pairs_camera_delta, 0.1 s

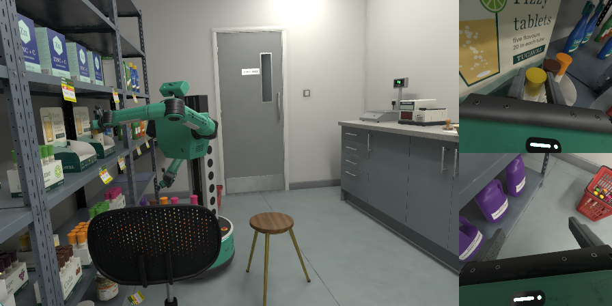R -522 271 2373, -31 45 84, 75 -42 51, 110. L -787 -141 1707, -70 19 69, 67 -15 73, 33. Base. Camera 1170, -5 -98 -17

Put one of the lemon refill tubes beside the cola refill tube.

R: position x=+0 y=+0 z=+0 | L: position x=+0 y=+0 z=+0 grip=-5 | base forward=+0 left=+0 turn_left=+0.0
